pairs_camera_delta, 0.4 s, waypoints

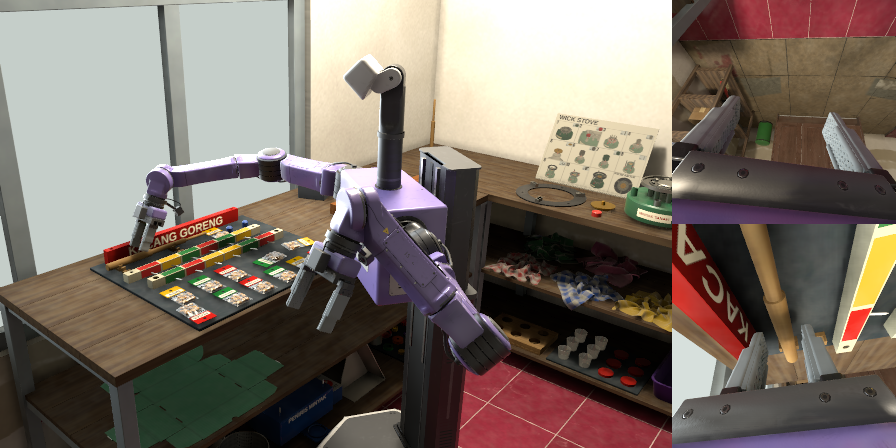R -591 63 1959, -32 95 0, 75 25 -61, 40. L -47 161 1179, -42 91 5, 58 31 -75, 94. Base. Camera 1621, 1 -93 -37

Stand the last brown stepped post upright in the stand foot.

R: position x=+0 y=+31 z=+14 rotation rx=+0.0 ry=+0.0 rz=+0.1 | L: position x=+0 y=+0 z=+0 | base forward=+0 left=+0 turn_left=+0.0
